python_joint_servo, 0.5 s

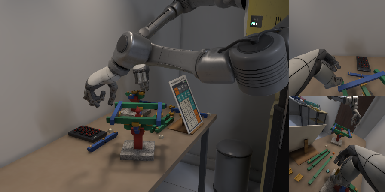R joints 12 90 -43 108 124 -42 -60, 403 -467 936, -18 10 -98, 52 85 -1, 39, tips 14 23 134, 26 78 135, 7 78 135, -11 43 71. L joints 56 28 -66 94 41 -54 70, 674 -69 1007, -14 -36 -92, -96 29 4, 25, tips 15 -30 134, 26 -71 136, 7 -72 136, -11 -43 71. Torso joints 871. Base. Camera 797 794 1288, -28 -92 -29, -96 29 0
right.servo_j([0.203, 1.570, -0.745, 1.878, 2.169, -0.741, -1.043])
right.gripper.move(0.039)
right.move_thumb(0.014, 0.023, 0.134)
right.move_index(0.026, 0.078, 0.135)
right.move_middle(0.007, 0.078, 0.135)
right.move_ring(-0.011, 0.043, 0.071)
left.servo_j([0.980, 0.488, -1.154, 1.635, 0.709, -0.943, 1.217])
left.gripper.move(0.025)
left.move_thumb(0.015, -0.030, 0.134)
left.move_index(0.026, -0.071, 0.136)
left.move_middle(0.007, -0.072, 0.136)
left.move_ring(-0.011, -0.043, 0.071)
torso.move(0.871)
base.move(0.000, 0.000, 0.000)

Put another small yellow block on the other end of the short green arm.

right.servo_j([0.188, 1.523, -0.745, 1.902, 2.094, -0.908, -1.320])
right.move_middle(0.007, 0.079, 0.135)
right.move_ring(-0.011, 0.044, 0.071)
left.move_thumb(0.015, -0.029, 0.134)
left.move_middle(0.007, -0.072, 0.135)
